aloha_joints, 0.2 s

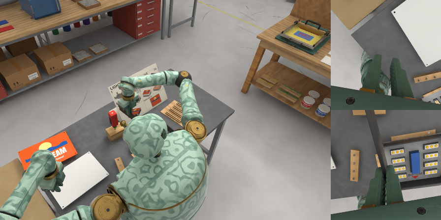R joints 110 43 -98 106 -113 108 25, 451 -193 311, 1 0 -100, 4 -100 0, 4. L joints 123 75 -106 134 141 -115 -44, 323 307 312, -1 0 -100, 64 -77 -1, 15. Torso joints 393. Base. Camera -282 346 1305, 45 -52 -73, -72 -70 5
[2.138, 1.305, -1.846, 2.332, 2.467, -2.005, -0.764, 0.14, 1.927, 0.752, -1.718, 1.851, -1.976, 1.884, 0.437, 0.04, 0.393, 0.000, 0.000, 0.000]

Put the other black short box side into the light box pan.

[2.139, 1.304, -1.846, 2.332, 2.467, -2.005, -0.763, 0.14, 1.920, 0.799, -1.679, 2.062, -1.975, 1.896, 0.608, 0.00, 0.393, 0.000, 0.000, 0.000]
